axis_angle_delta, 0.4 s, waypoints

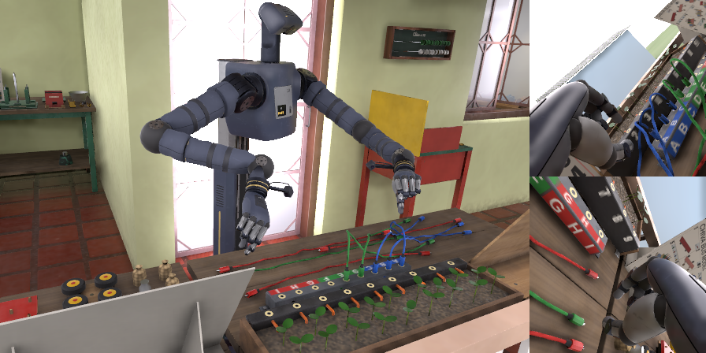R 363 -561 92, -22 -42 -88, 81 -58 8, 15, tips 15 25 124, 16 69 125, 7 43 74, -10 40 66, -22 39 59. L 642 -189 156, 30 -57 -77, -18 76 -63, 15, tips 15 -26 124, 15 -68 125, 7 -44 74, -10 -40 66, -22 -39 60. Base. Camera 919 -1349 611, -51 80 -32, 83 55 4

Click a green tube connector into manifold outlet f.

right position: -1.7 -0.5 -4.1; rotation: -0.81 0.59 0.00 15.5; gripper: 1.6; thumb: 0.0 0.0 0.0; index: 0.0 0.0 0.0; middle: 0.0 0.0 0.0; ring: 0.0 0.0 0.0; little: 0.0 0.0 0.0
left position: 0.0 0.0 0.0; gripper: 1.5; thumb: 0.0 0.0 0.0; index: 0.0 0.0 0.0; middle: 0.0 0.0 0.0; ring: 0.0 0.1 0.0; little: 0.0 0.0 0.0
base: 0.0 0.0 0.0
